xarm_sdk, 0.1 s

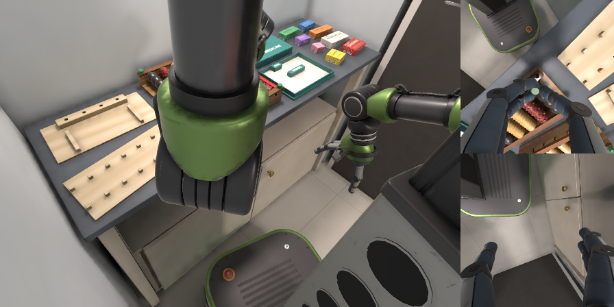R 176 -211 724, 21 2 -98, 97 10 21, 126, tips 0 -75 146, 12 74 147, -12 74 147. L 367 112 899, 0 0 -100, 49 87 0, 3, tips 0 11 145, 12 -9 147, -12 -9 146. Base. Camera -121 314 1350, 57 -31 -76, -43 -90 5
right.set_servo_cartesian([175.6, -211.1, 724.4, 167.9, -0.2, 95.8])
right.set_gripper_position(850)
right.move_thumb(0.0, -74.9, 145.6)
right.move_index(11.5, 73.7, 146.7)
right.move_middle(-11.5, 73.7, 146.7)
left.set_servo_cartesian([366.6, 111.6, 899.3, 179.8, 0.1, 150.6])
left.set_gripper_position(22)
left.move_thumb(0.0, 11.1, 144.8)
left.move_index(11.5, -9.2, 146.6)
left.move_middle(-11.5, -9.5, 146.4)
base.move(0.0, 0.0, 0.0)

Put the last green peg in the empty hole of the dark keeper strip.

right.set_servo_cartesian([175.7, -210.9, 724.4, 167.9, -0.2, 95.8])
right.move_index(11.5, 73.6, 146.8)
right.move_middle(-11.5, 73.6, 146.8)
left.set_servo_cartesian([366.9, 111.9, 898.3, 179.9, 0.1, 150.6])
left.set_gripper_position(0)
left.move_thumb(0.0, -0.3, 140.0)
left.move_index(11.5, 0.9, 142.6)
left.move_middle(-11.5, -0.2, 142.0)
base.move(0.1, 0.0, 0.0)
